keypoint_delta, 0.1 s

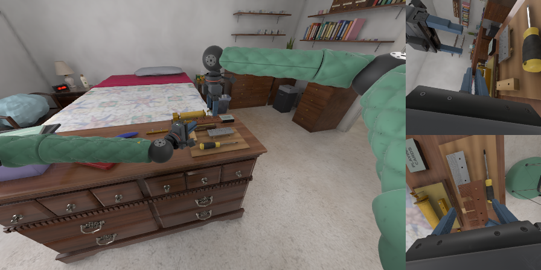R 42 274 591, 0 100 0, 24 0 -97, 82. L -42 329 538, 52 0 86, 0 100 0, 8. Base. Head -6 35. Camera 461, 0 58 81, 100 0 0

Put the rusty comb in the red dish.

R502523500 L500500500500492501500506501 B500500500
